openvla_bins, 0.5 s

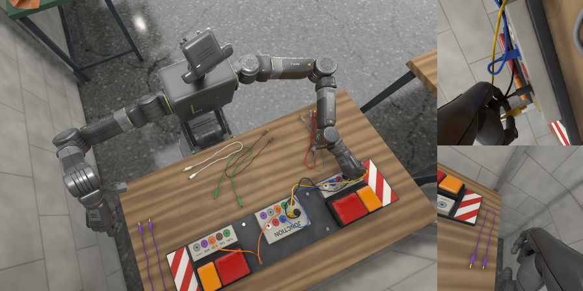R -357 258 707, 4 31 95, 2 95 -31, 15, tips 17 26 107, 17 68 108, 6 43 74, -10 40 66, -22 39 59. L 610 109 843, 94 24 23, 15 -92 37, 0, tips 17 -37 106, 18 -59 108, 6 -46 61, -10 -44 54, -22 -42 49. Base. Camera 1781, -4 -31 -95

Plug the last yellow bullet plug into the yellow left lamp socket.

128 128 128 128 128 128 39 128 128 128 128 128 128 128 128 128 128 128 128 128 128 128 128 131 134 131 132 125 0 128 129 129 128 127 129 128 129 129 128 129 129 128 128 129 128 128 128
